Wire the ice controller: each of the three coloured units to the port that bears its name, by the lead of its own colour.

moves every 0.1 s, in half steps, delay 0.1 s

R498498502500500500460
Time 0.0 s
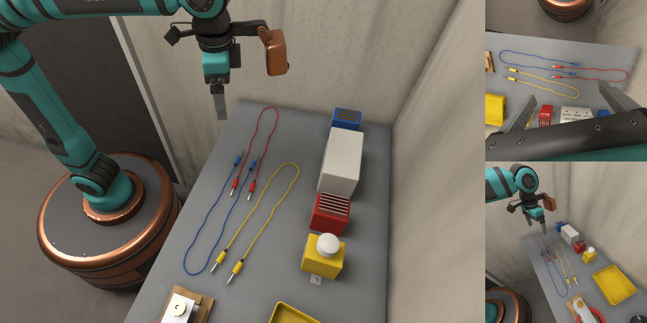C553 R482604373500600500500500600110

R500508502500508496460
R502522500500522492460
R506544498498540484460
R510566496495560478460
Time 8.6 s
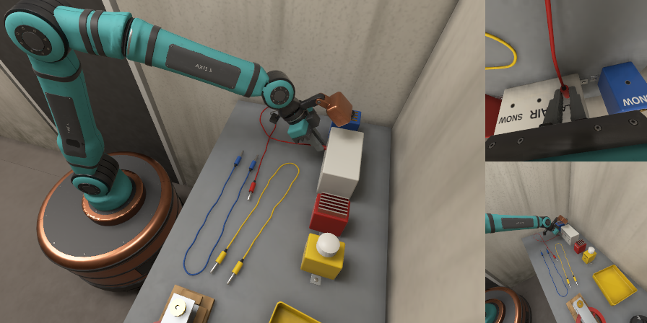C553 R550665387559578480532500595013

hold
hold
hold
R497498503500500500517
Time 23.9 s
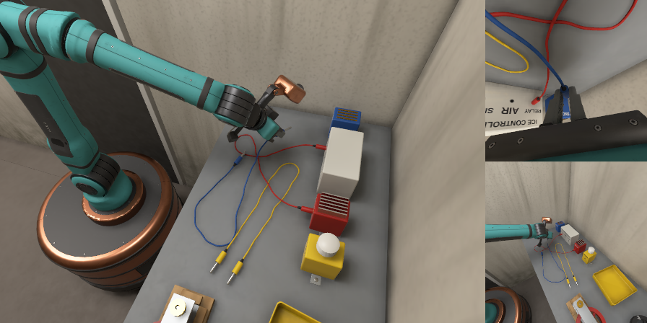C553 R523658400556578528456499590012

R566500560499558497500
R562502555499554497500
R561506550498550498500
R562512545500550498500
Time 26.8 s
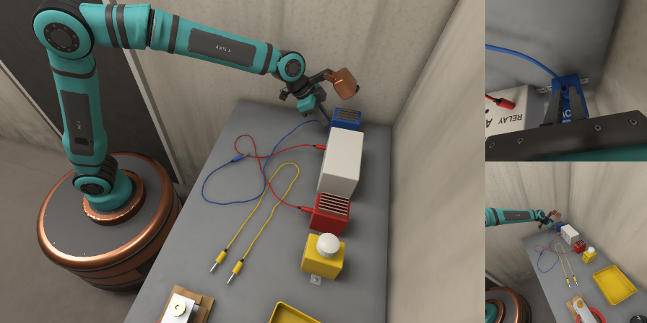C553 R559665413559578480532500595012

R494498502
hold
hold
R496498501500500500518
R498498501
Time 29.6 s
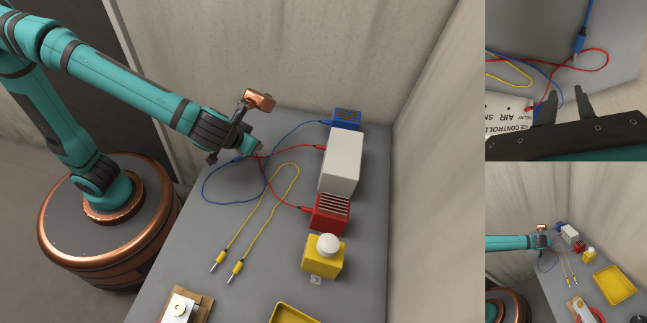C553 R498660387542576549423501564030

R436514474499458503500
R465510488499476503500
hold
hold
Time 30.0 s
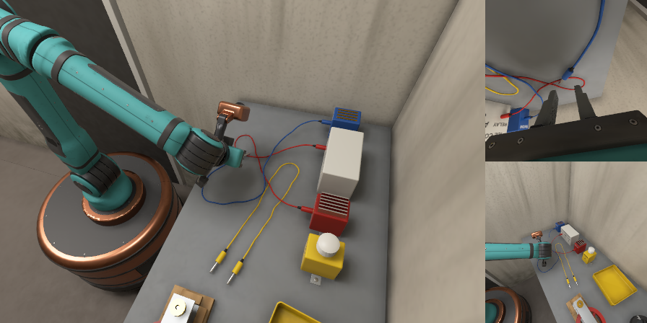C553 R485663382527576559409501541030

hold
R499500503498502501500
R501502506500518500500
R501506513500534500500
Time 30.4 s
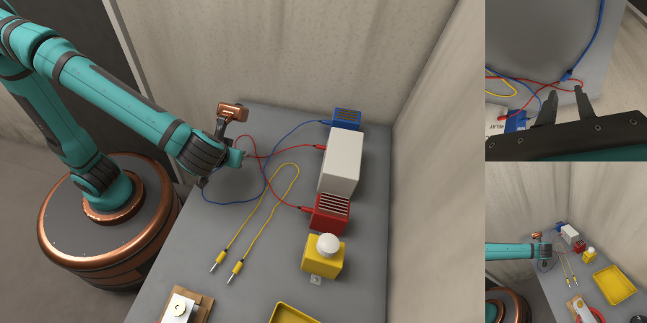C553 R484663382526576559408500540030

R502512519500554500500
R502516521500566500500
R501518521500574500500
R504520518499574498500
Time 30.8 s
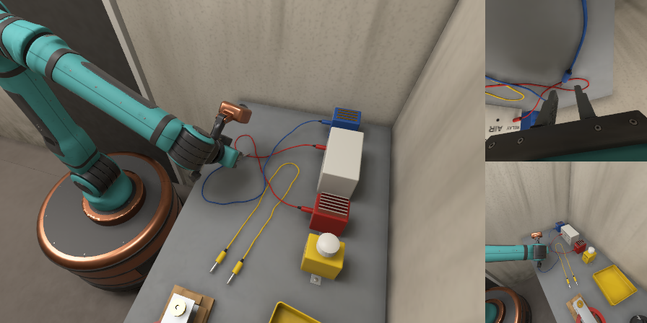C553 R485665384539577551420500561030

R503520514499564499500
R502522510498550499500
R503526507498532499500
R502532504
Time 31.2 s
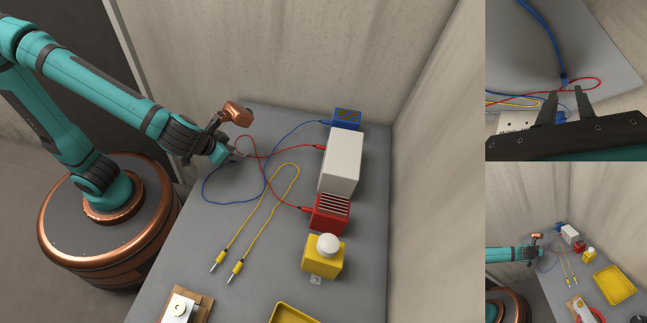C553 R485668386555577534448500585030

R503530504
R501524503
hold
R499506502500500500470
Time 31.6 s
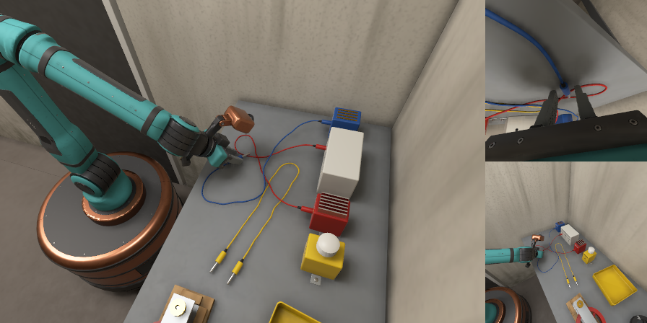C553 R486674387557577529454500589030

hold
hold
hold
hold
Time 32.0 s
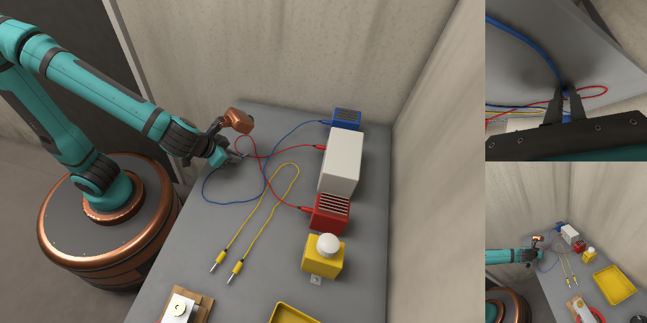C553 R486674387557577529454500589013

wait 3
R502502501
hold
hold
R508476497500504500500
R521450490500510500500
R551432478500522500500
R579434464500536500500
R604452452498550499500
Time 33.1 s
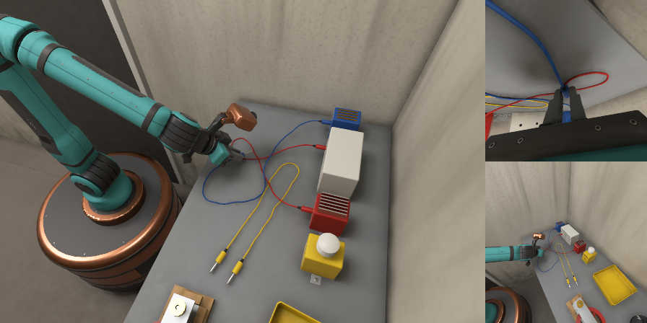C553 R490667385559577525461500592013

R617470444498558499500
R624484441499562498500
R625494440498564498500
R619502444498562498500
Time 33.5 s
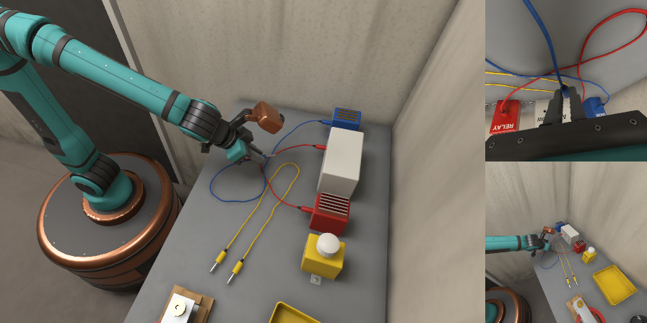C553 R509662375563577506492499600013

R612508447498558498500
R593512456498550498500
R572512465498542498500
R543510480498528498500
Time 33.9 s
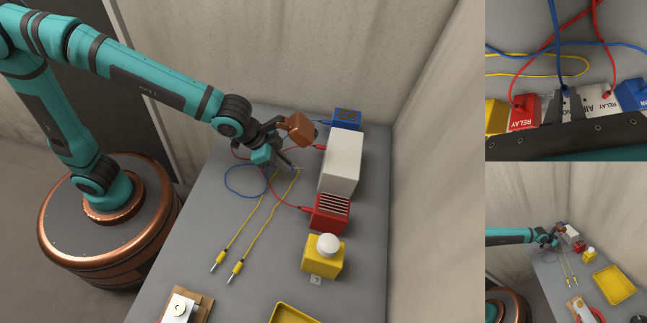C553 R526664366562577486523500597013

R521504492499516498500
R506500498499506498500
hold
hold
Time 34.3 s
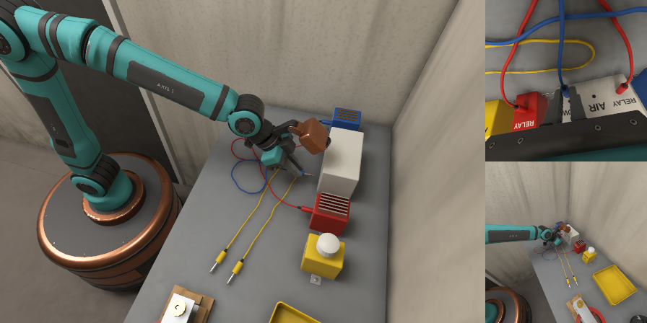C553 R531665365561577479532500595013

hold
hold
hold
R496496501
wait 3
R510498499501500502500
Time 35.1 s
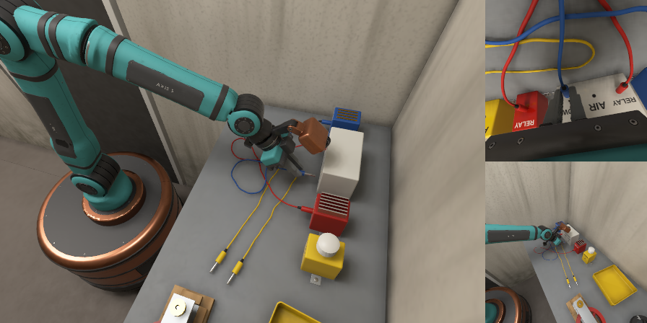C553 R530665365561577479532500595013

R523498492
R536498487
R540500486
R542498487
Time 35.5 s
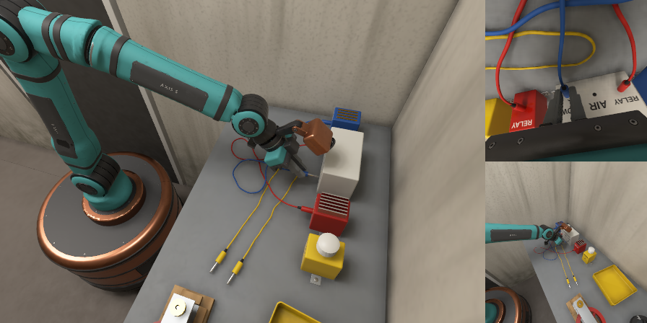C553 R533665363560577480532500595013

R540498488
R537496489
R533496491
R527498493
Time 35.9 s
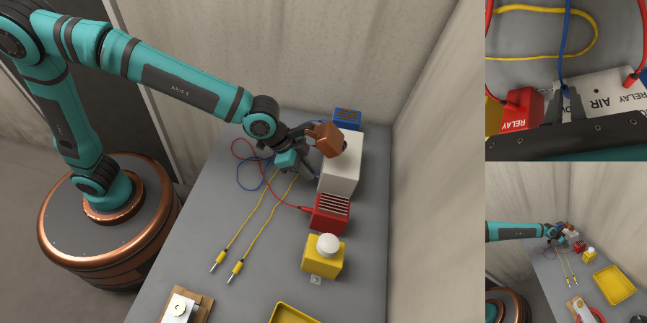C553 R539665362559579480532500595013

hold
hold
R502498499
R494498502
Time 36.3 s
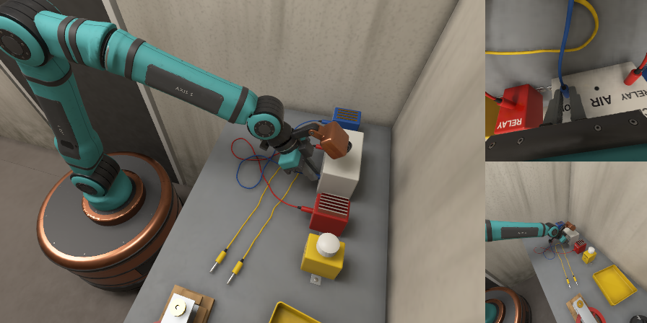C553 R541665361559579480532500595013

R492498503
hold
hold
hold
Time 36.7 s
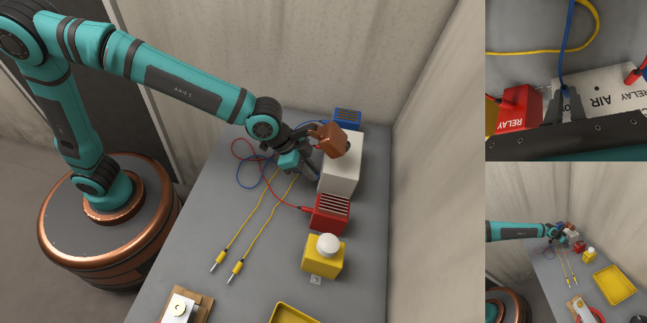C553 R541665361560577480532500595013

R496498501500502500517
hold
R499498503
hold
hold
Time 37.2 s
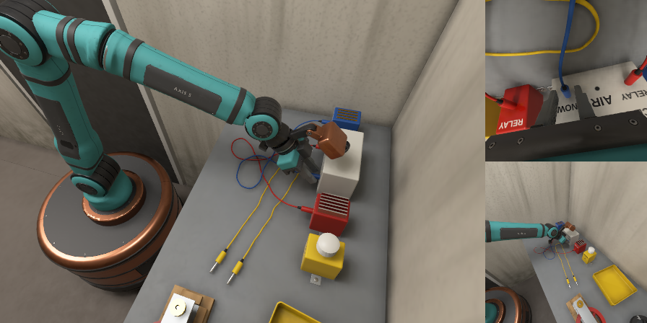C553 R540665361560577480533500595030

hold
hold
R498498501
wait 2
R483476506500504500500
R468458505500512500500
R446454479498532501500
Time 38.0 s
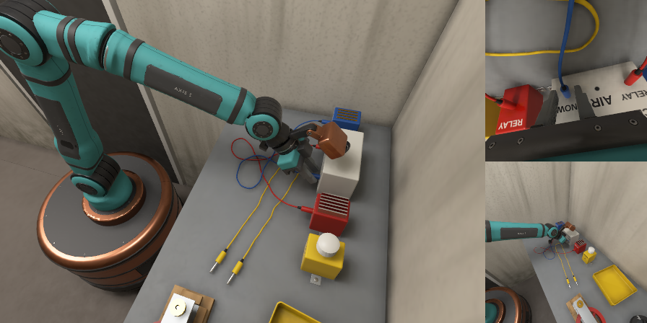C553 R540664361560577479533500594030

R432466447498550501500
R425482417498568501500
R420490404500578500500
R419494398500584500500
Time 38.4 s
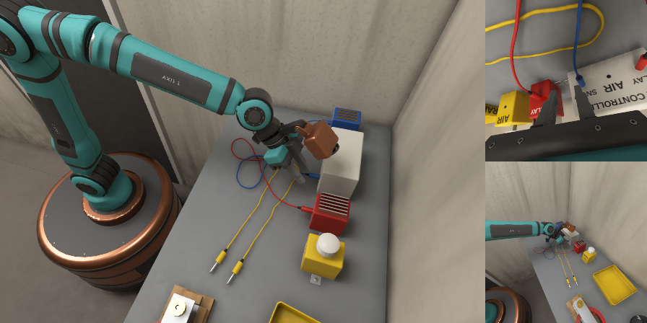C553 R531658355553577466554500584030

R418496397497586500500
R417498398497586500500
R417500400497588500500
R416502402497588501500
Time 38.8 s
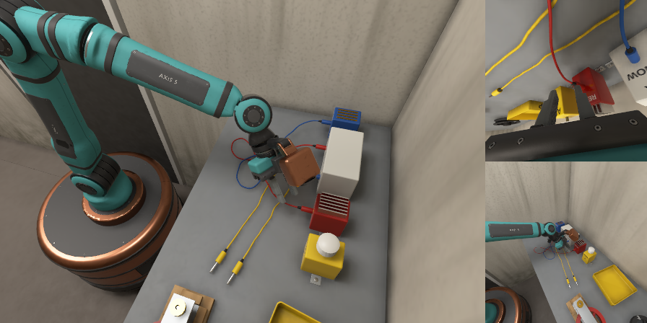C553 R518658338533578446586499551030

R415504405497588501500
R414506407498586501500
R413510409498586502500
R413516413498588504500
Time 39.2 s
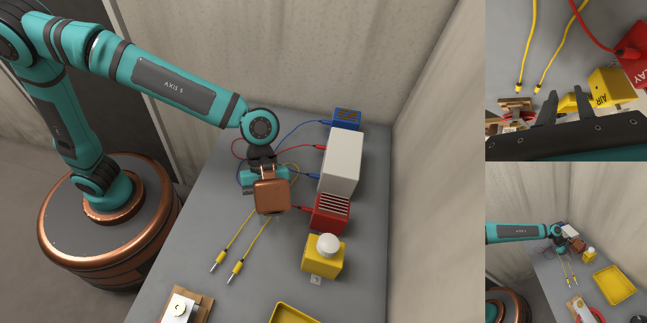C553 R503659320500577436600499499030

R417520418498586502500
R429520435498572502500
R446516453499556503500
R466510474501534502500
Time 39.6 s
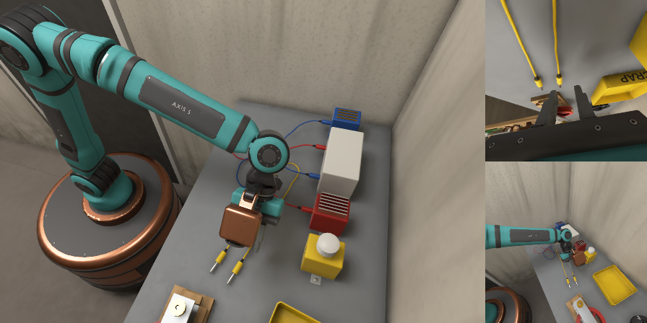C553 R492662308475577441591499459030

hold
hold
hold
hold
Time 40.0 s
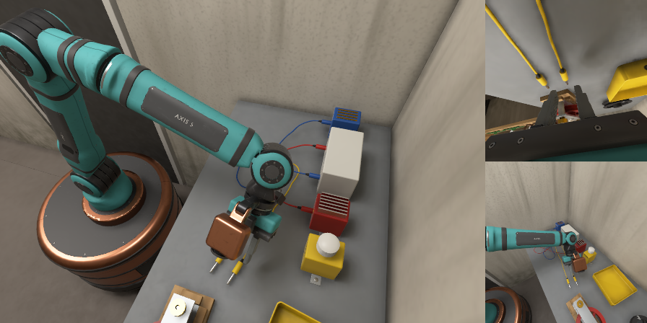C553 R487663305466577446584500446030

R493518493
R487536484
R486552483500502500500
R488552486
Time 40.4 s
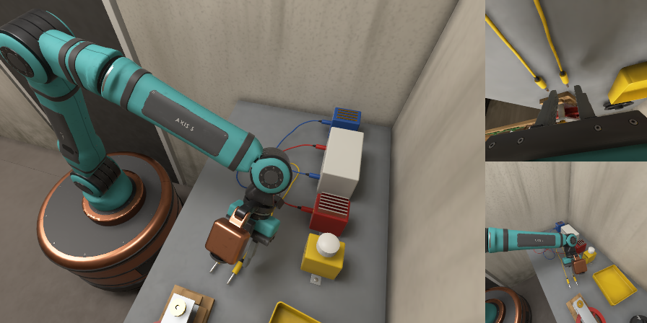C553 R486667303466577446584500446030

R491540494
R494526499
R497514502
hold
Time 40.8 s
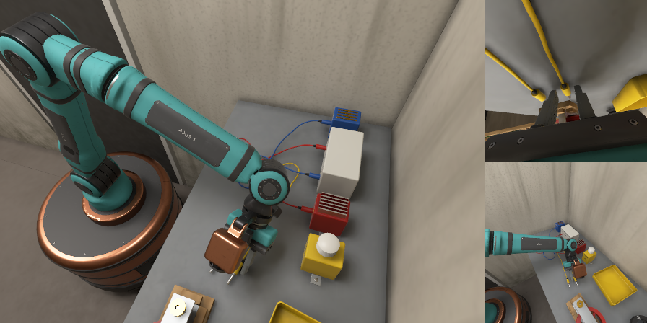C553 R485674302465577446584500446030

R498502501
hold
R498498501500500500470
hold
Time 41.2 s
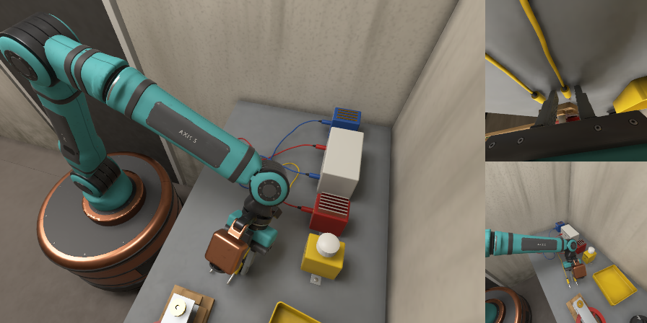C553 R485674302465577446584500446028

hold
hold
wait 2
R500488500500494500500
R500476500498486501500
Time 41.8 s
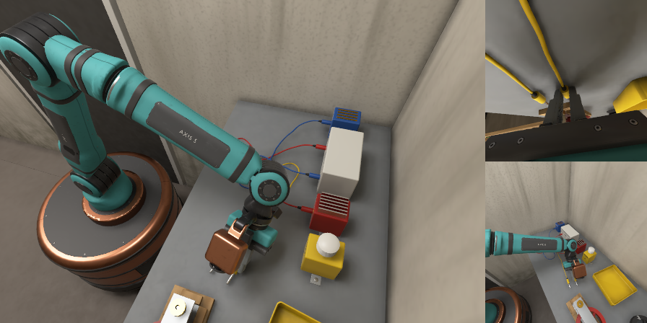C553 R485674302465577447584500446012

R506464501500468500500
R511458503499450498500
R521456504499434498500
R530460508499422498500
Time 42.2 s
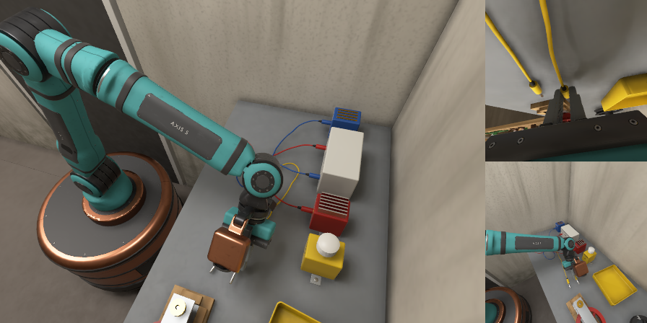C553 R487669302475577441593501462012

R539466514499416498500
R544474520500414498500
R547482527500414498500
R550488530500414498500
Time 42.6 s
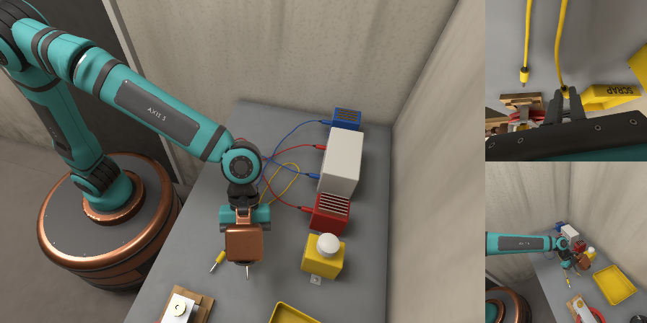C553 R494664304508577437599501513012

R550494532500414498500
R550496531500414498500
R547498529501418498500
R543500525501424498500
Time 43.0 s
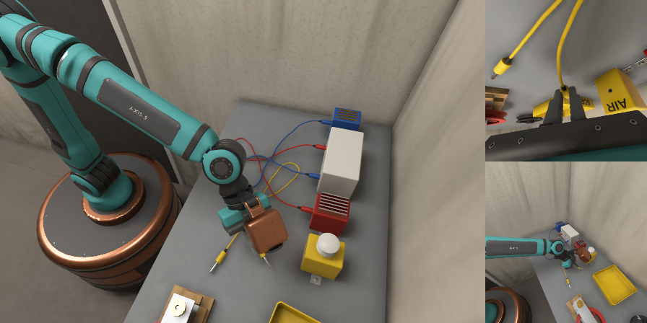C553 R501664309533577446585501553012

R540500520501432498500
R537502516500436497500
R537502512500440497500
R532502508500444497500
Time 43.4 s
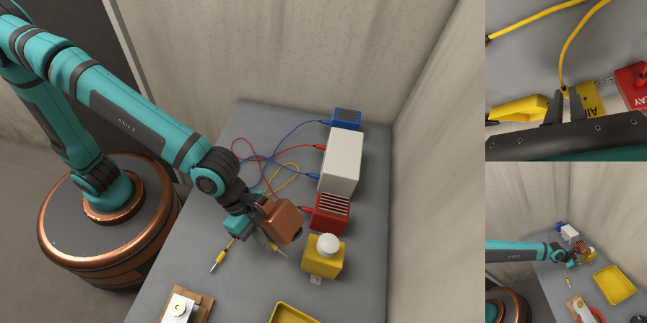C553 R508664312551577463558501581012

R526500507502452499500
R519498505500462500500
R511498504499476498500
hold
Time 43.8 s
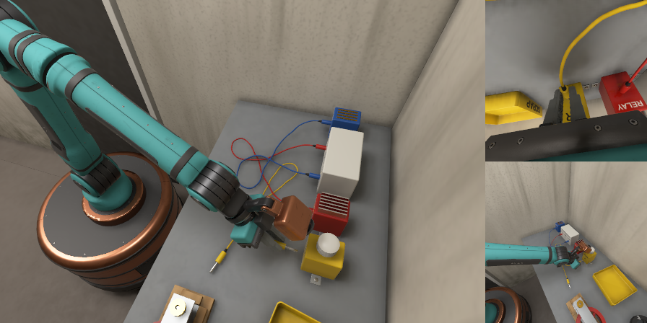C553 R512665312559577477535500594012

hold
R499498503
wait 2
R508498499501500502500
R521496494
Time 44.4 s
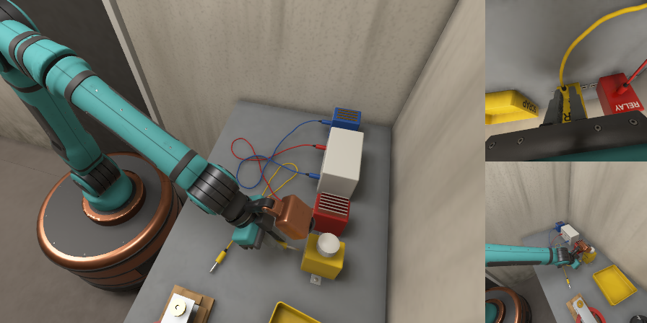C553 R513665312561577479532500595012

R535498490
R540496488
R542496487
R542496487
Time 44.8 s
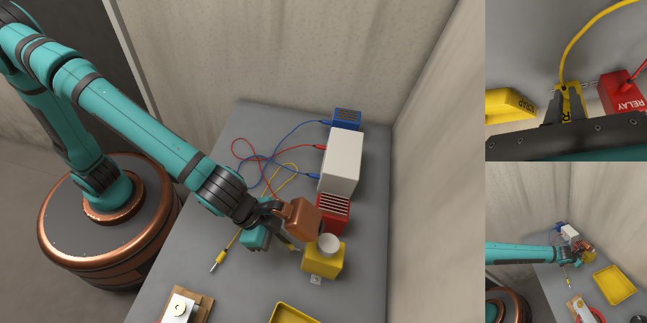C553 R518665311560578479533500595012

R536498489
R531498491
R523498494
hold
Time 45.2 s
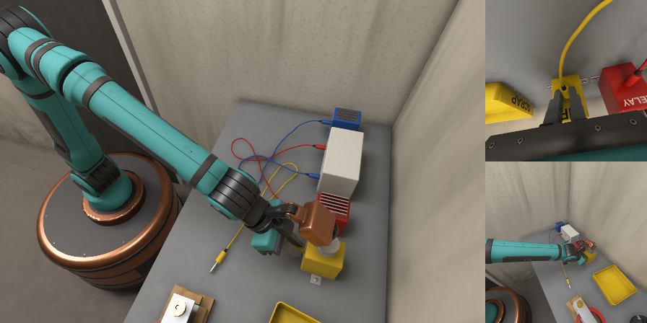C553 R523665309559578480532500595012

hold
hold
R503498501
R495498504
R493498505
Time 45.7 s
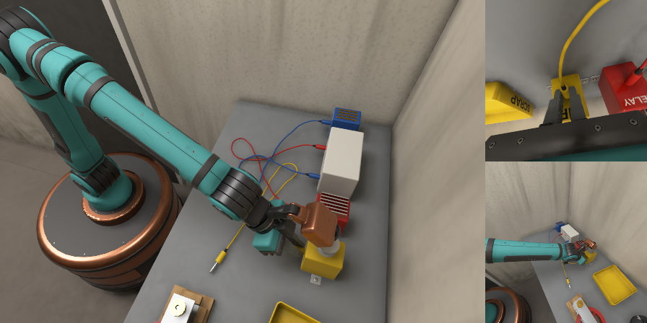C553 R523665309558579480532500595012

hold
hold
hold
R497498503500500500518
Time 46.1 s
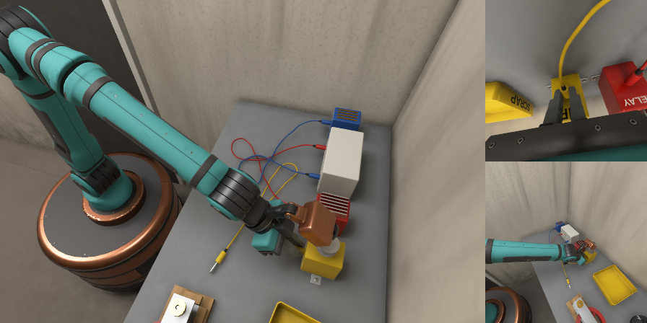C553 R523665309560577479533500595012

R499498503
hold
hold
hold
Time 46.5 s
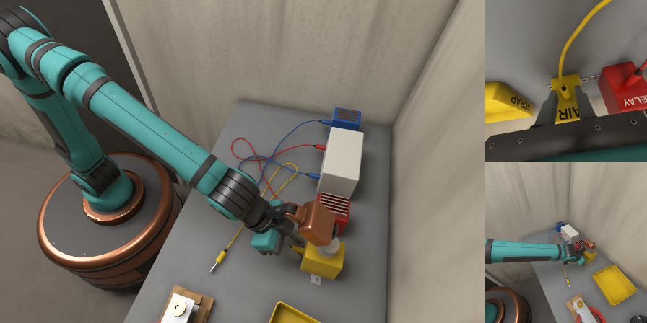C553 R523665309560577479533500595030

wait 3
R489486504500502500500
R479472507500508500500
R469456507500524500500
R460452508500542500500
R453458506500556500500
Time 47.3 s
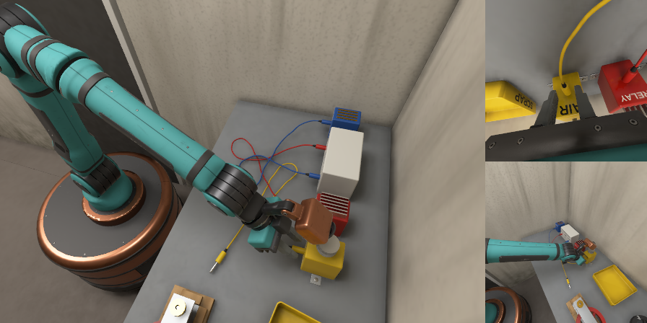C553 R521662310559577477537500593030

R448468503500564500500
R443476498498568501500
R437484498497572500500
R431488497497578500500
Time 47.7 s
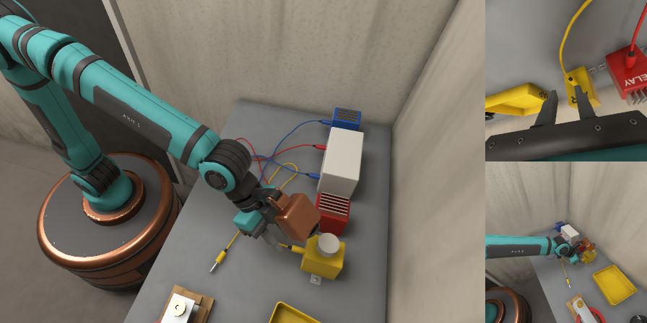C553 R512656310546578457568500573030

R424492500497584500500
R420496500497588500500
R418502501497590501500
R416506503497590501500
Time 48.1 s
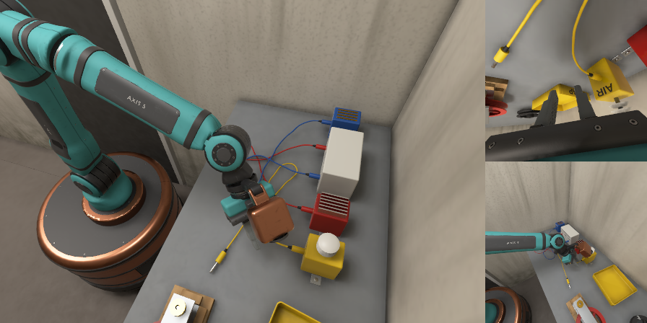C553 R501655310526577442591500541030

R417512505499590502500
R418520507500590502500
R422528510500592502500
R427534511500588502500
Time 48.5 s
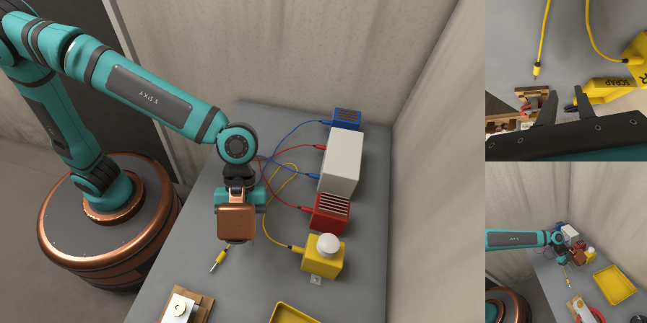C553 R487657310491577437599499485030

R443532511500574502500
R459524511501556502500
R476514510501534502500
hold
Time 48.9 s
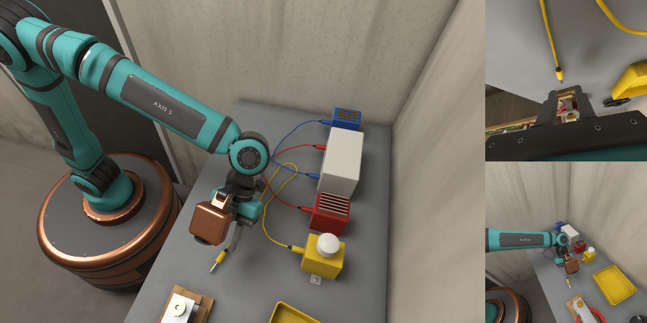C553 R478662311469577444587499451030

hold
hold
hold
R493518493
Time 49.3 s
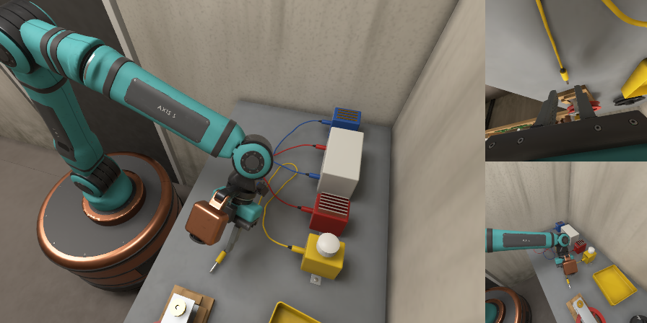C553 R477663312464577447583500444030

R487538485
R486554483
R488554486
R494540495
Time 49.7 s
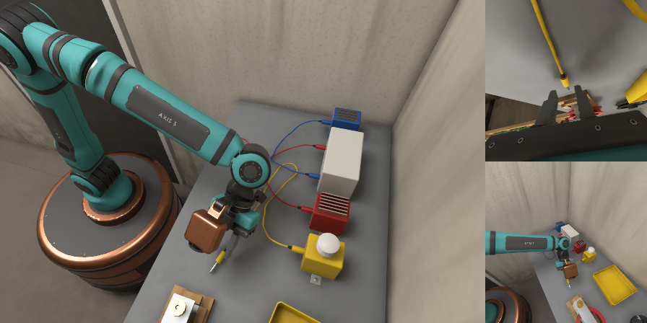C553 R475670309464577447583500444030

R496526498
R498512501
R498506501
hold
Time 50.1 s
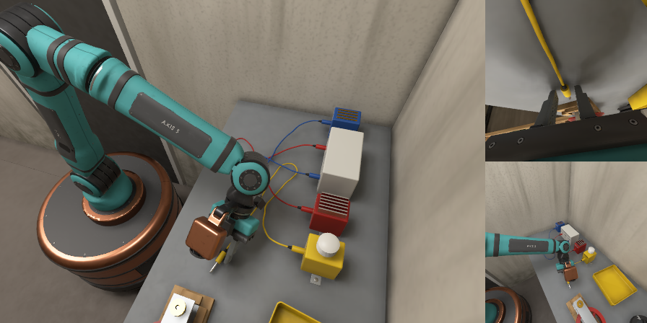C553 R475674309464577447583500444030

hold
R498498501500500500470
hold
hold
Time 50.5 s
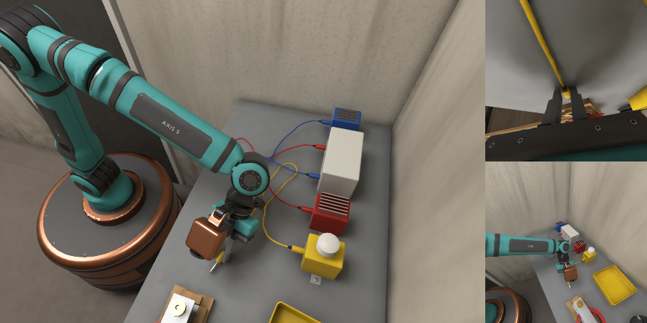C553 R475674309464577447583500444013

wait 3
R505470511500494500500
R514440524500486500500
R532418551500468500500
R552416576499450498500
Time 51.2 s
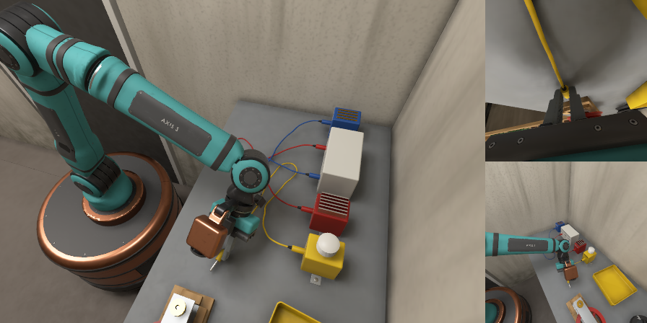C553 R476671310465577446585501447012

R569434597499434498500
R580454612499422498500
R586472619500416500500
R590482625500412500500
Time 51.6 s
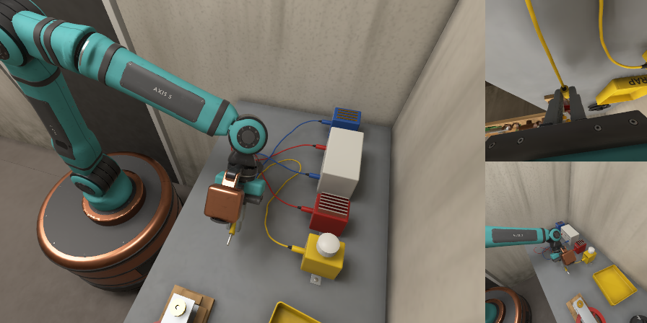C553 R488659326488576437598500482012

R590490629502412498500
R591494631502412498500
R592498631502412498500
R594502632500412498500
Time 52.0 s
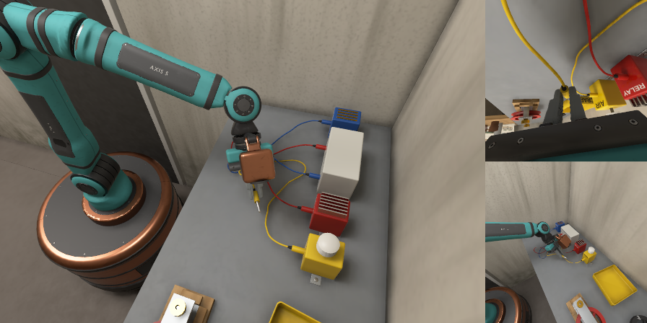C553 R501657344515577438597501525012

R597506630501412498500
R601512627501412498500
R609522614501412498500
R613532598501414499500
